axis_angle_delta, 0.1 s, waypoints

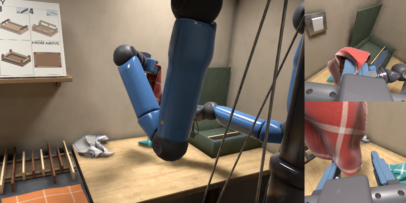R 500 52 181, 63 71 -30, 75 -66 0, 64. L 485 99 399, 55 -78 -31, -82 -58 0, 7. Base. Camera -424 577 549, 85 -45 -26, -45 -89 5

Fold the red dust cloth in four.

right position: 0.0 0.0 0.0; rotation: -0.69 0.71 -0.15 0.8; gripper: 4.0
left position: 0.1 0.0 -0.1; rotation: 0.79 0.52 0.31 0.2; gripper: 0.8
base: 0.0 0.0 0.0
